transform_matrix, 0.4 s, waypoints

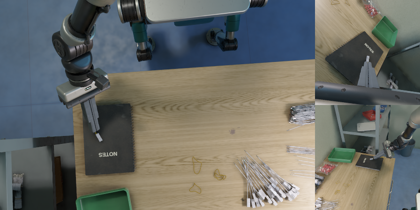R 603 -368 37, 71 -4 -71, 39 -81 44, 0. Camera 637 -187 918, -8 1 -100, 12 99 0
matrix: 0.590 0.392 0.705 0.603 0.586 -0.809 -0.040 -0.368 0.555 0.437 -0.708 0.037; gripper: 0.000

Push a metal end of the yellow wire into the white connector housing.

matrix: 0.215 0.677 0.704 0.615 0.963 -0.267 -0.038 -0.372 0.163 0.686 -0.709 0.048; gripper: 0.004
